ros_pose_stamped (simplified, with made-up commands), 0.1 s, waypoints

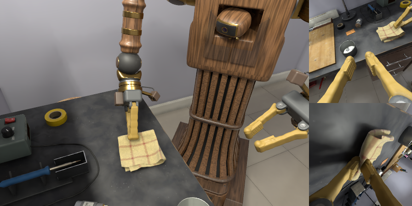R 573 -194 775, 64 34 -69, 50 50 71, 3. L 596 103 903, 52 -70 -50, -80 -60 0, 22. Camera 997 23 1261, -74 -27 -62, -36 93 2
right_pose: {position: {x: 0.5734, y: -0.1937, z: 0.7751}, orientation: {x: 0.393, y: 0.832, z: 0.314, w: 0.237}}
right_gripper: {position: 0.0027}
left_pose: {position: {x: 0.5958, y: 0.1026, z: 0.9035}, orientation: {x: 0.773, y: -0.389, z: 0.448, w: 0.225}}
left_gripper: {position: 0.0217}

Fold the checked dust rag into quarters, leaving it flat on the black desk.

right_pose: {position: {x: 0.5720, y: -0.1955, z: 0.7728}, orientation: {x: 0.393, y: 0.832, z: 0.313, w: 0.236}}
right_gripper: {position: 0.0053}
left_pose: {position: {x: 0.5955, y: 0.1020, z: 0.9030}, orientation: {x: 0.774, y: -0.390, z: 0.446, w: 0.222}}
